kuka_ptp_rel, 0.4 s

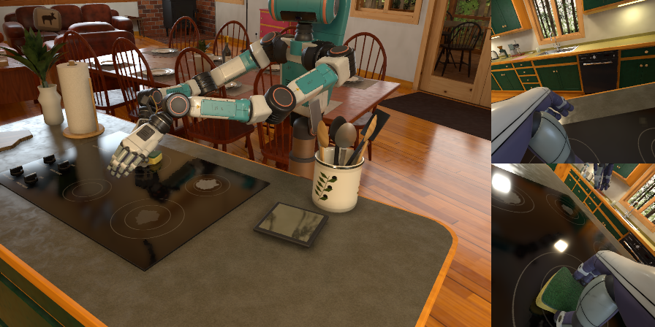R joints 57 29 -50 69 68 -61 -21, 656 -129 20, 0 3 -100, 70 71 2, 42, tips 17 15 123, 21 74 123, 4 71 123, -12 68 120, -28 67 108. L joints 75 14 -44 39 30 -52 60, 832 176 158, 34 -35 -87, -84 -54 -10, 86, tips 15 3 122, 21 -98 121, 4 -98 123, -12 -99 119, -28 -97 101. Torso joints 446. Camera 1110 1203 650, -50 -75 -44, -83 55 1

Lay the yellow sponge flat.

R: PTP_REL {A1 -2.25, A2 6.50, A3 1.31, A4 11.98, A5 -1.08, A6 -2.62, A7 7.38}
R: GRIP(26.9)
L: PTP_REL {A1 -0.17, A2 0.12, A3 -0.01, A4 0.59, A5 -0.15, A6 -0.28, A7 0.27}
L: GRIP(85.8)
